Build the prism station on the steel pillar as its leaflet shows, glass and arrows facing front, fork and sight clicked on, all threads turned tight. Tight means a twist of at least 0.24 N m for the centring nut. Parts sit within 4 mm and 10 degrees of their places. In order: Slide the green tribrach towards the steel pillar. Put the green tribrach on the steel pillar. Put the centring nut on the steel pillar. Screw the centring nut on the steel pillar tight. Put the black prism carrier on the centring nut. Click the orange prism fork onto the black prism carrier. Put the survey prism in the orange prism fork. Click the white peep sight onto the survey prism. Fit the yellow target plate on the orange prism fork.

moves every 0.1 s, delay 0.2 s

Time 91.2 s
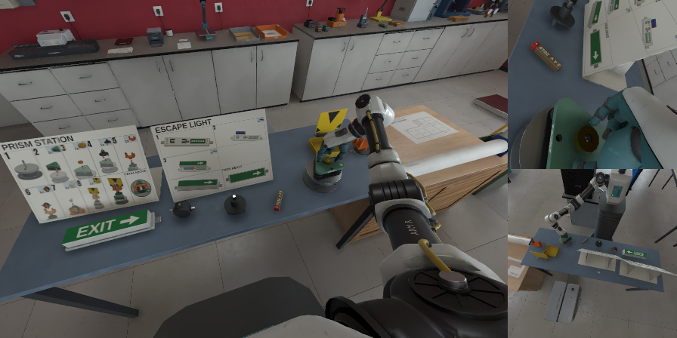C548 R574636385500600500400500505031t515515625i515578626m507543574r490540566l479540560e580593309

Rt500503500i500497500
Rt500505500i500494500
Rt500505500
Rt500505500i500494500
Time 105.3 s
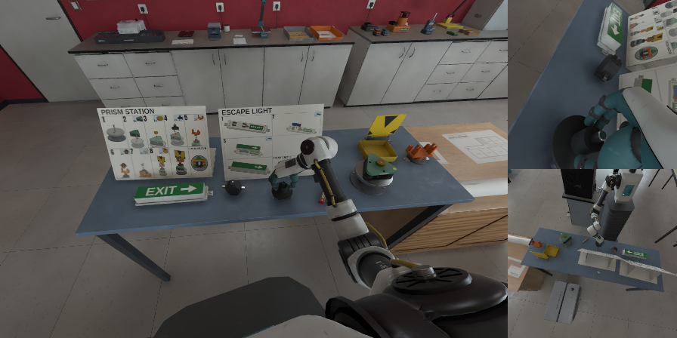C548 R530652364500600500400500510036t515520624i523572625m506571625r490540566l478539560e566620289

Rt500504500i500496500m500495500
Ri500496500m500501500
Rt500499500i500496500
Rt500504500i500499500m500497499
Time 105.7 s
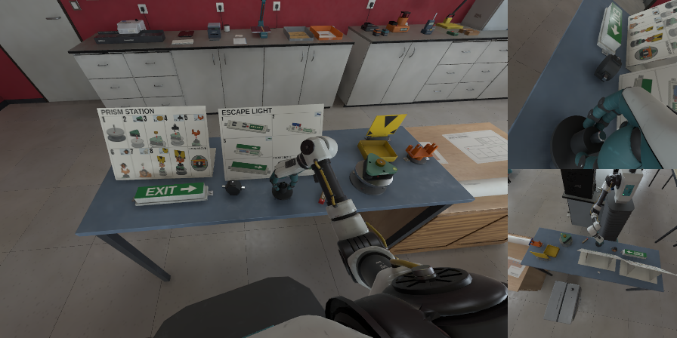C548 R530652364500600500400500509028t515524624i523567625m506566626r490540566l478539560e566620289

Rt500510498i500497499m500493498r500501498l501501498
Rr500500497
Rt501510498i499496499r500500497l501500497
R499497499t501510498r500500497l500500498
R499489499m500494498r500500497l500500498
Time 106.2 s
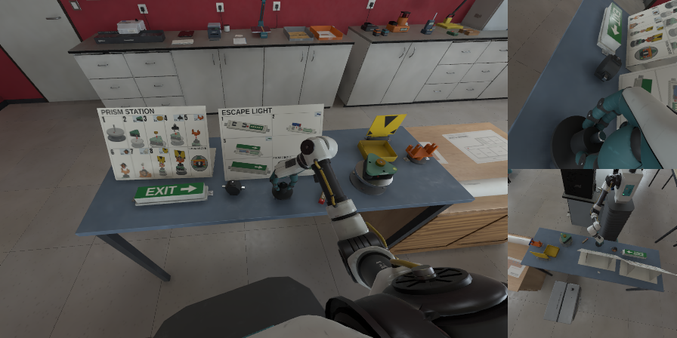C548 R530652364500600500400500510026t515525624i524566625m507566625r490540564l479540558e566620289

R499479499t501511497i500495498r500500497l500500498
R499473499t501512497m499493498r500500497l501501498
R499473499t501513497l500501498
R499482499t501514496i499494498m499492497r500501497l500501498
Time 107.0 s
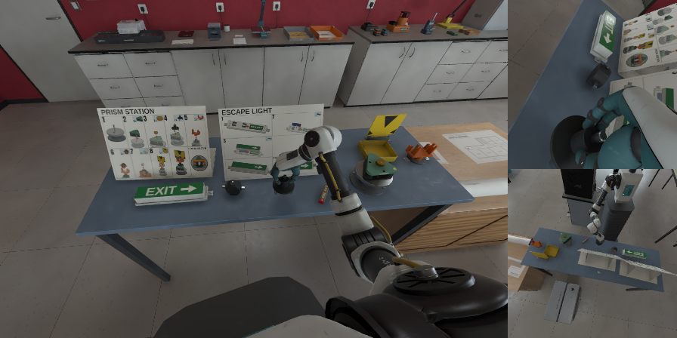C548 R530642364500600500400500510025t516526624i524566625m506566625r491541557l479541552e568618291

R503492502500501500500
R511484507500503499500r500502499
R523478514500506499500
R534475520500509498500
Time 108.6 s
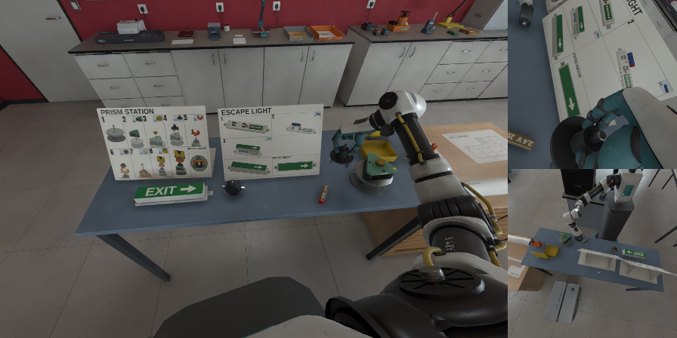C548 R586620382500600496420503561025t516526624i524565625m506565626r490543556l478542551e601588294

R555484498502516500500
R554486496502517500500
R547491496503515500500
R535500495502511499500
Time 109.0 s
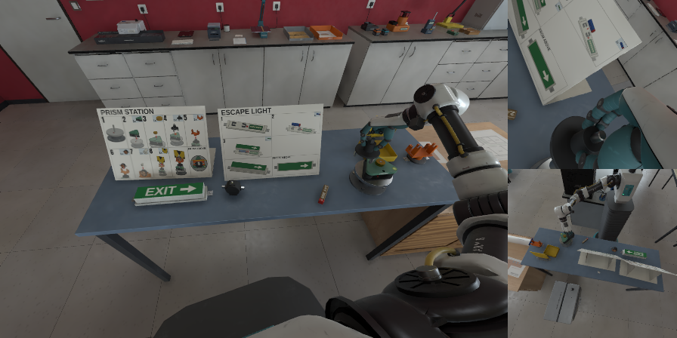C548 R609615383499600498436500577025t516526624i524565625m506565626r490543556l478542551e609577289

R520510496501506499500
R508518497
R500516499
R498508498
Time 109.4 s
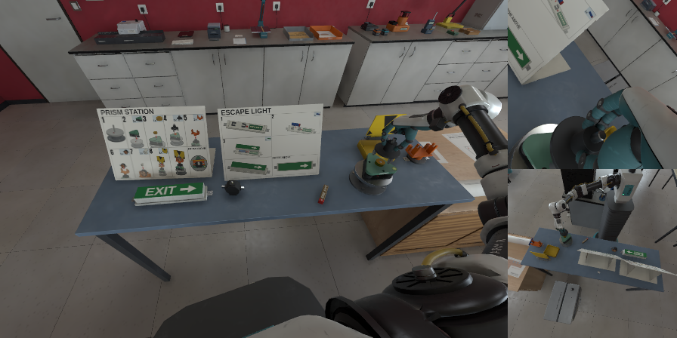C548 R624615382499600501450498586025t516526624i524565625m506565626r490543556l478542551e612572286

R498500498
hold
Rt500515497i498492498
hold
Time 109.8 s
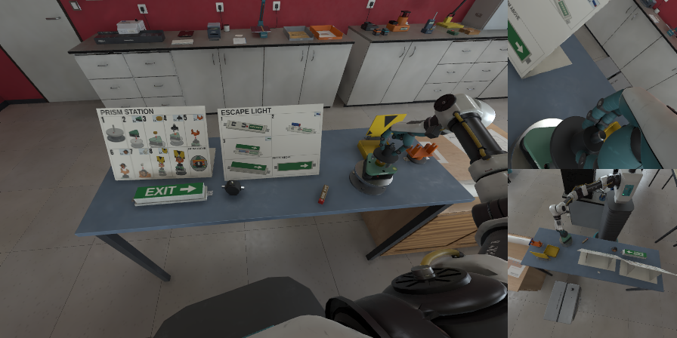C548 R625620382499600501450499587025t516526624i524565625m506565626r490543556l478542551e612574286

hold
R498497498
hold
hold
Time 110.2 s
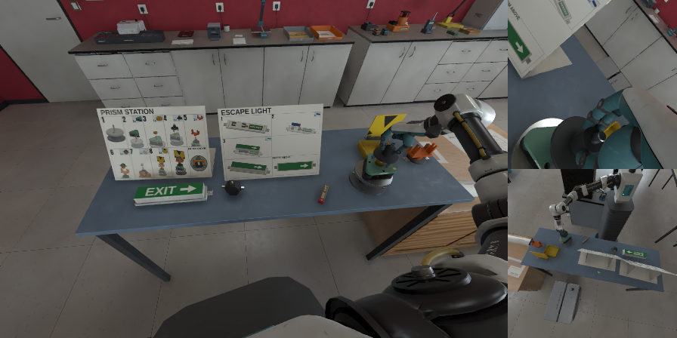C548 R625620382499600501450499587025t515525625i523565625m506565625r490543556l478542551e612574286

R498504498500501500500
R498510498500502500500
R498513498
R498509498500501499500
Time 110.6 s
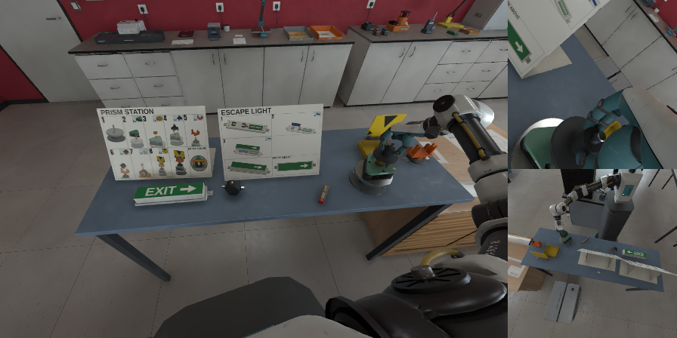C548 R624621382499600501451499587025t515525625i523565625m506565626r490543556l478542551e612574286

R498507498
R498506498
hold
R499499498
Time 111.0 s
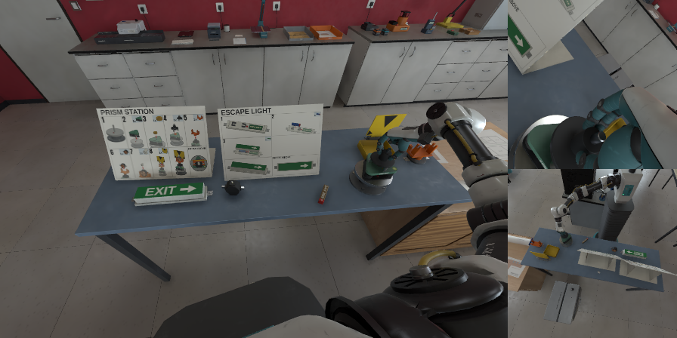C548 R624626382499600501452499588025t515525625i523565625m506565625r490543556l478542551e611576286

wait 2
R499498498t500512497i499495499m500494498
Rt500504499i500498499m500498499
Rt500499500i500501500m500501500
Rt500497500i500503500m500503500
Rt500495500i500505500m500505500
Rt500491500i500510500m500511500r500498504l501498502
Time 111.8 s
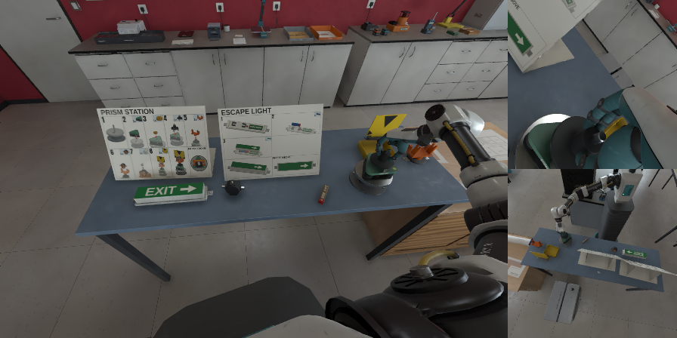C548 R625627382500600501452499588028t515523625i523566625m506567626r490543556l478542551e611577286

Rt500495500i500508500m500508500l501497503
Rt500498500i500504500r500498507l500498506
Rt500501500r500500504
Rm500499500r500500502l500500503
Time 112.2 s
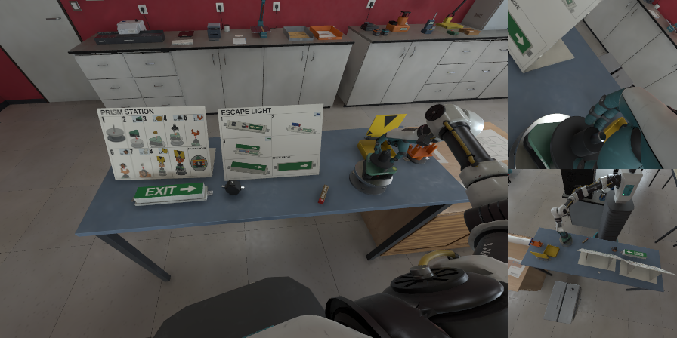C548 R625627382500600501452499588045t515517625i523576625m506576626r490541559l479539554e611577286

R498496498t500495500i500505500m500505500r500500502l501500502
R498486498i500506500
R499474498r500500502l500500502
R499467498r500500502l500500501
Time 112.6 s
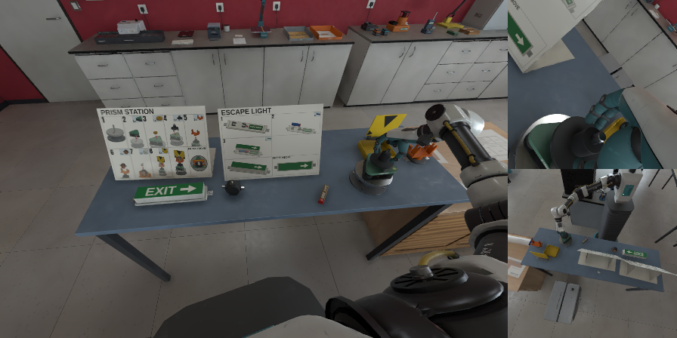C548 R624626382499600501452499588049t515515625i523578625m506579626r490541564l479539558e611577286

R498469498
R498479498r500499501
hold
hold
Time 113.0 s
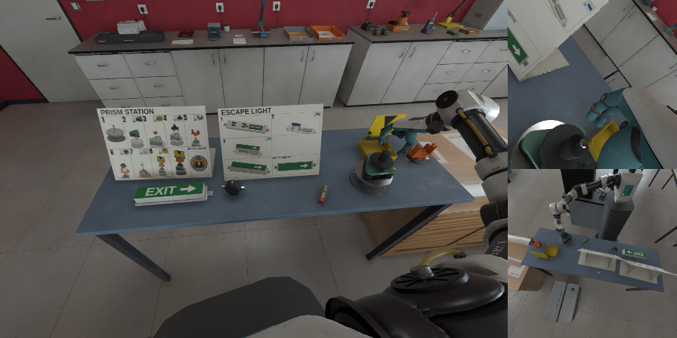C548 R624615382500600501452499588054t515512625i523581625m506581626r490541566l479539559e613572285

hold
hold
R492492499499498500500t500494500i500506500m500506500
R484486499498496500500t500482500i500518500m500518500
R473481499497492499500t500479499i500519500m500521499
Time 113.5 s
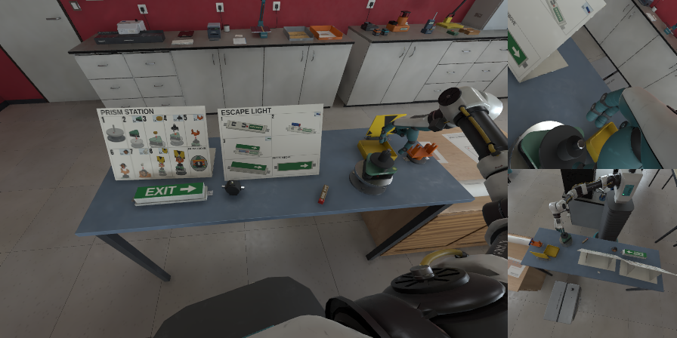C548 R624615382500600501452499588055t515512625i523581625m506581626r490540566l479539559e613571285

R467479499496489498500m500515499
R469478497496487498500i500506499
R478480495496488499500
R493486493497492502500
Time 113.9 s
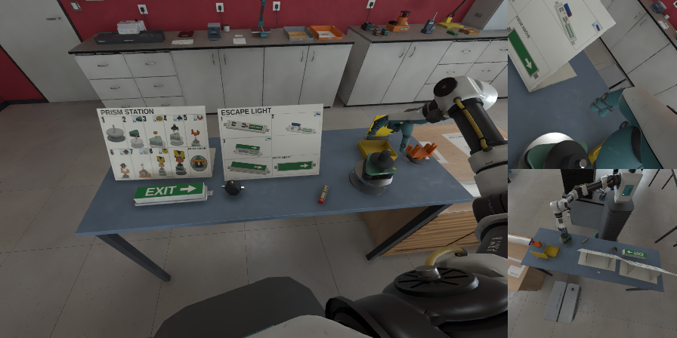C548 R616608382501600497443503582096t515491624i523602626m506602625r490540566l479539559e611573289

R505492492498496504500
R508496493
hold
hold
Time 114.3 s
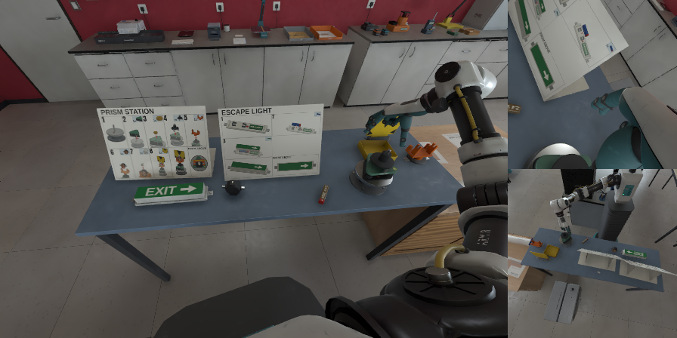C548 R612603380500600493434505575096t515490624i524604625m506604625r490540566l479539559e608574293

R498498498500500500500
hold
hold
hold
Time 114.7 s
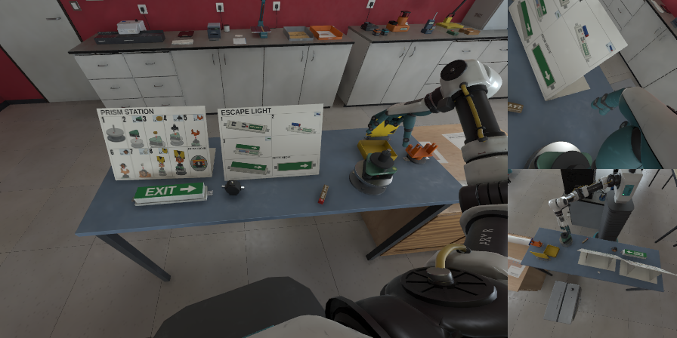C548 R613603380499600493433505574096t515490624i524604625m506604625r490540566l479539559e608573293

B500497501
B499493502
B499489502
B499486502
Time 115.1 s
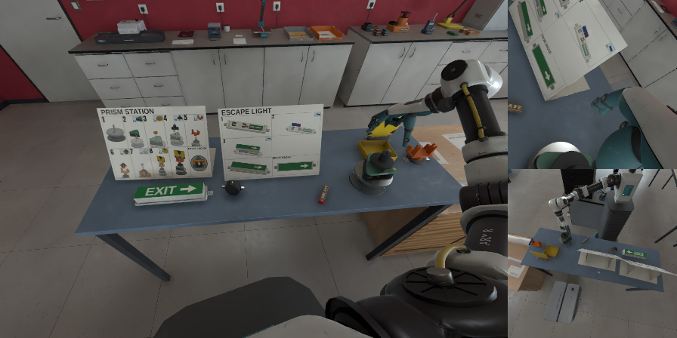C548 R613603380499600493433505574096t515490624i524604625m506604625r490540566l479539559e609573293

B498483503
B498479505
B498476506
B498473506
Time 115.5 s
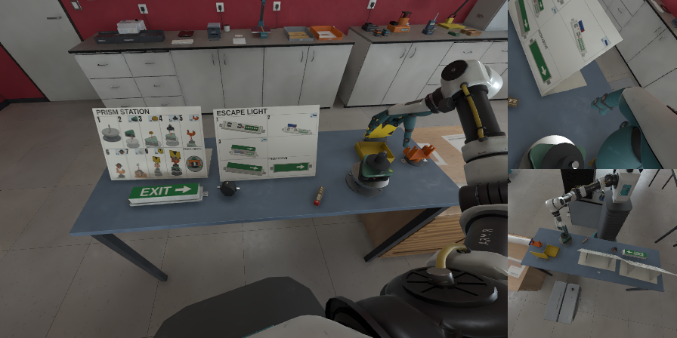C548 R613603379499600493433504574096t515490624i524604625m506604625r490540566l479539559e607573293

B497471506
B497468506
B497465507
B497463508
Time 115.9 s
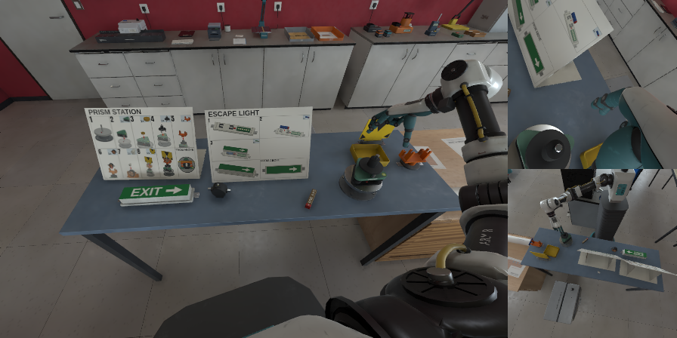C548 R613603379499600493433505574096t515490624i524604625m506604625r490540566l479539559e607573292

B497461509
B497459509
B496457509
B496457509
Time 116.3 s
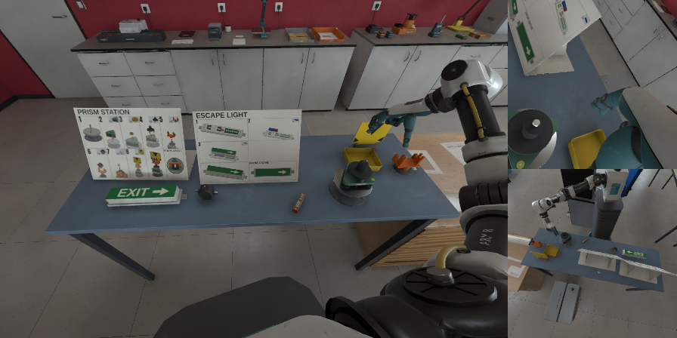C548 R613603380499600493433504574096t515490624i524604625m506604625r490540566l479539559e606573292

B496455510
B496455510
B496454510
B496454509
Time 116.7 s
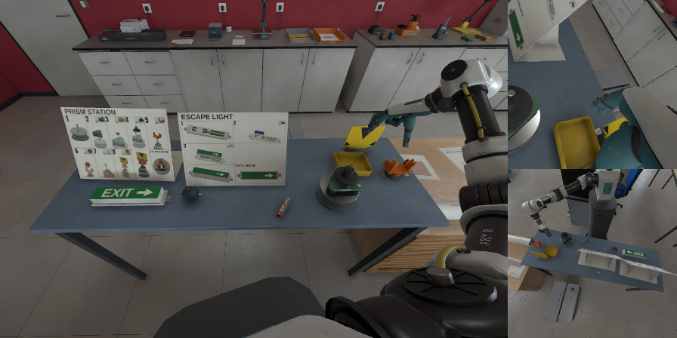C548 R613603380499600493433504574096t515490624i524604625m506604625r490540566l479539559e606573292

B496454509
B496454510
B496455510
B497456509
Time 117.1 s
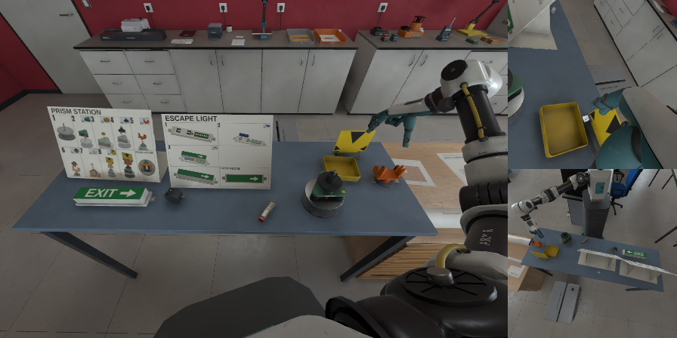C548 R613603379499600493433504574096t515490624i524604625m506604625r490540566l479539559e606573292

B497458509
B496459509
B496460509
B497464508
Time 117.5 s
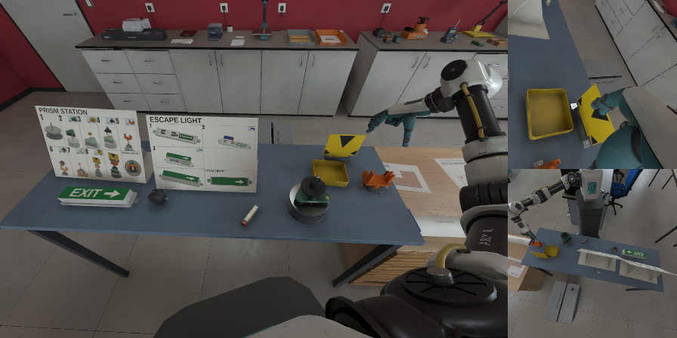C548 R613603379499600493433504574096t515490624i524604625m506604625r490540566l479539559e606573292

B497465507
R498498499 B497468506
B498470506
B498473506
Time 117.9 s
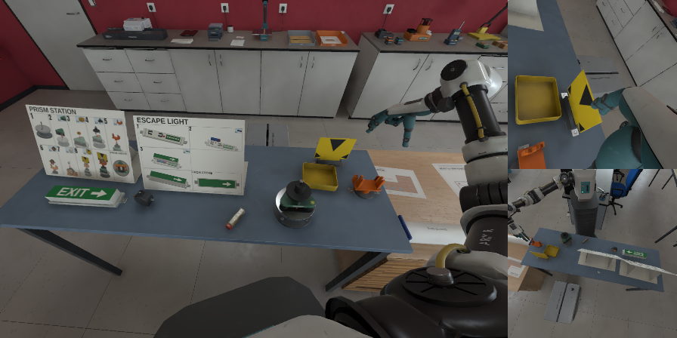C548 R613603379499600493433504574096t515490624i524604625m506604625r490540566l479539559e606573292

B498476505
B498479505
R498498498500500500500 B498482504
B498486503
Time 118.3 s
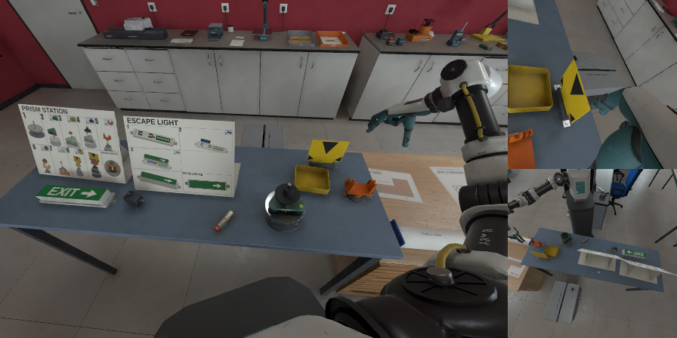C548 R613603380499600493433504574096t515490624i524604625m506604625r490540566l479539559e607573292

B499489502
B500493502
B500497501
hold
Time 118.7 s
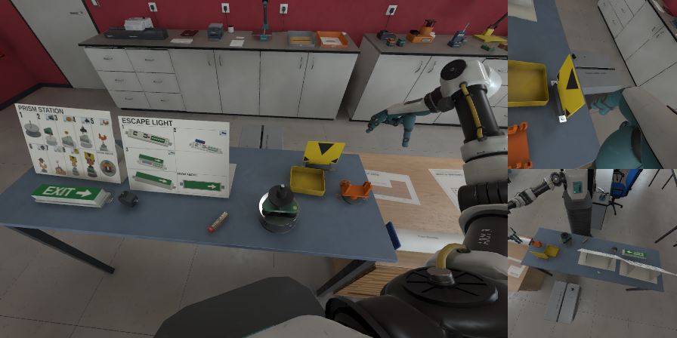C548 R612603380498600493433504574096t515490624i524604625m506604625r490540566l479539559e607573293

hold
hold
hold
hold
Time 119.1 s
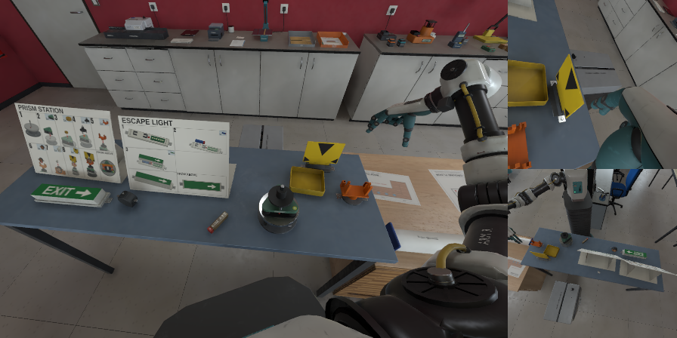C548 R613603380499600493433505574096t515490624i524604625m506604625r490540566l479539559e608573293

hold
hold
R498500498500499500500
R497507495500496500500
R496516492501492501500
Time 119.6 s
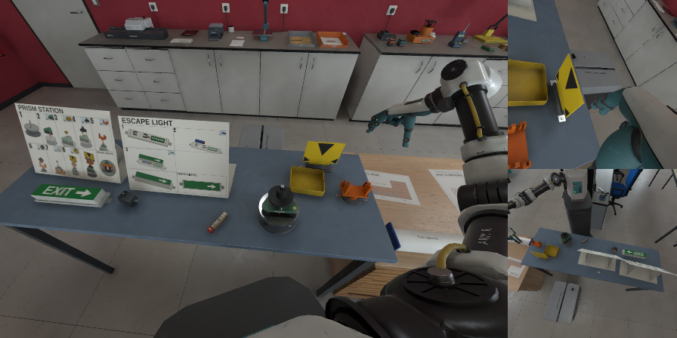C548 R613603380498600493433504574096t515490624i524604625m506604625r490540566l479539559e608573293

R495523489501487501500
R493526487501484501500
R491525487501483501500
R490523487502482500500
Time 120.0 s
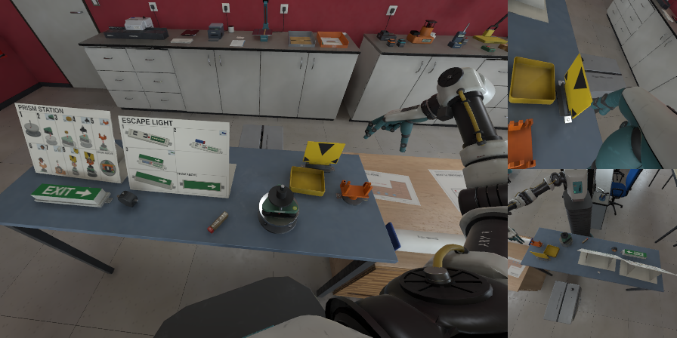C548 R612609378498600493426503567096t515490624i524604625m506604625r490540566l479539559e608574292

R489522487502482500500
R488521487502483500500
R488521487502483500500
R488521487502482500500
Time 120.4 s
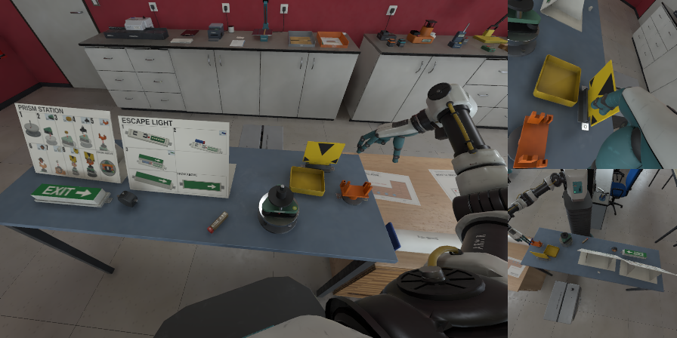C548 R609619373499600495412502547096t515490624i524604625m506604625r490540566l479539559e608578291

R487521488502482501500
R488522489502484501500
R490521491502487500500
R492519493502491500500
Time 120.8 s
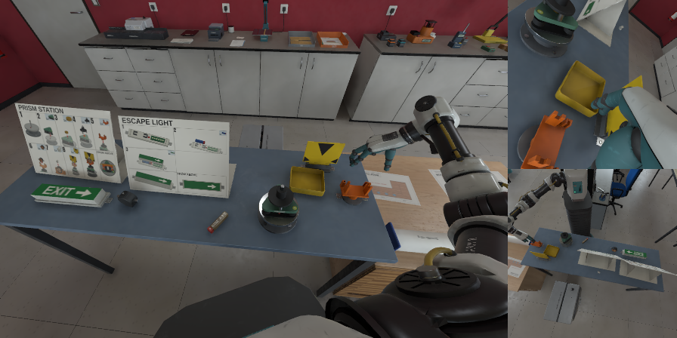C548 R604629369500600498403500524096t515490624i524604625m506604625r490540566l479539559e606582291

R495511496501495500500
R498504497
hold
hold
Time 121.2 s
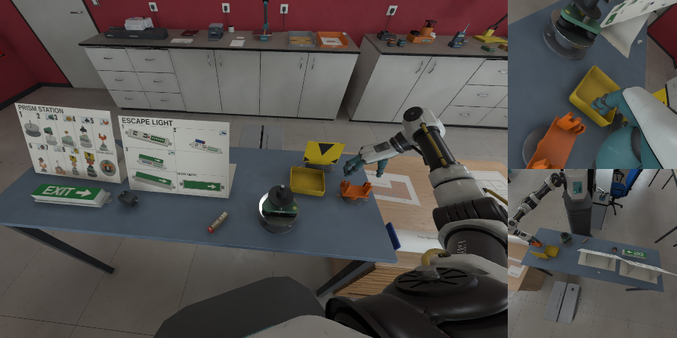C548 R601637366499600500401499510096t515490624i524604625m506604625r490540566l479539559e604586291

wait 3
R500498499
hold
R499498499
hold
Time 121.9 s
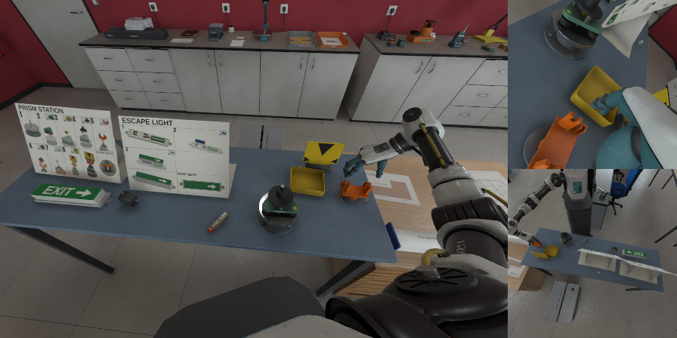C548 R602637366500600500401500510096t515490624i524604625m506604625r490540566l479539559e604586291

hold
R497507492
R496515486
R497521485500501499500
R498520489
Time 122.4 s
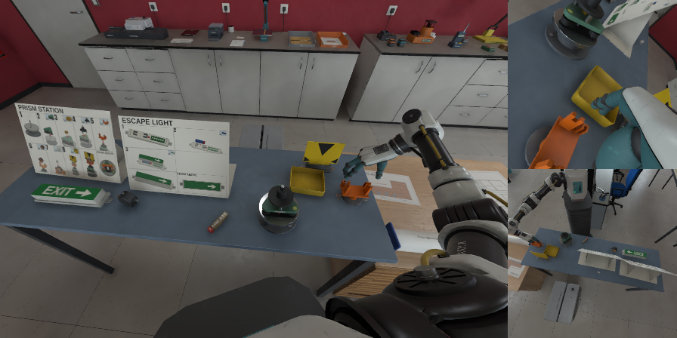C548 R601639365500600500401500510096t515490624i524604625m506604625r490540566l479539559e604586290

R499519494
R498517497
R498510499
hold
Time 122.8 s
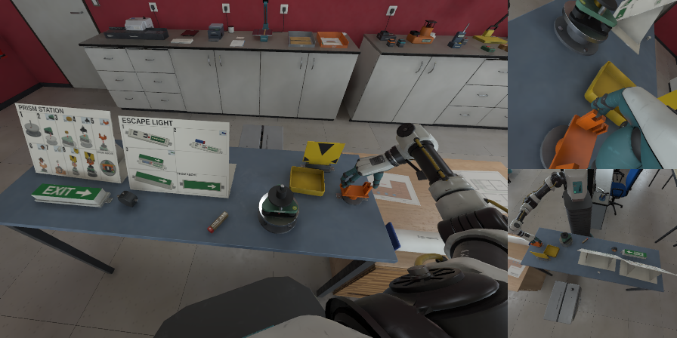C548 R601648362500600500401500511096t515490624i524604625m506604625r490540566l479539559e606588286

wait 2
Rt500507501i500495501m500495500
hold
Rt500506500i500495500m500495500
Rt500498500i500501500m500495500
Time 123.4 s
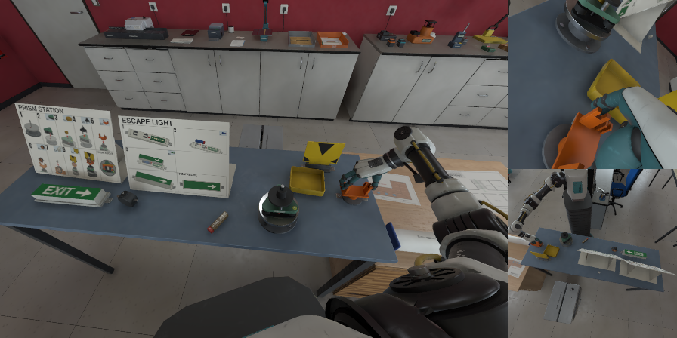C548 R601650362500600500401500511096t515491624i523603625m506603625r490540566l479539559e605590286

Rm500495500
Rm500495500
Rm500495500
Rt500507502i500497501m500497500
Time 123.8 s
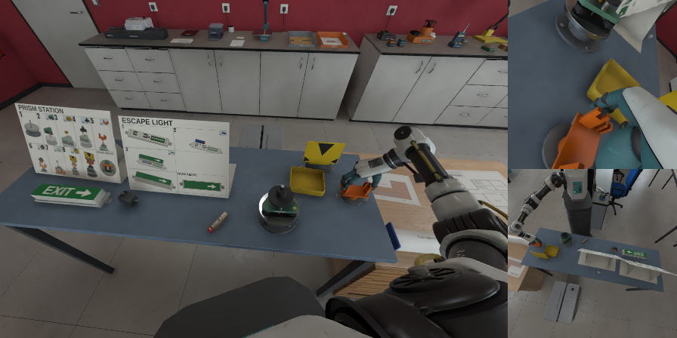C548 R601650362500600500401500511091t515493624i524601626m506596625r490540566l479539559e605590286

Rt501525503i500489502m500490499r500501498l500501498
Rt502541501i499481503m500482498r500500497l501500497
Rt502545499i499479502m500478497r500500497l501500497
Rt501539498i499480502m500477497r500500497l501500498
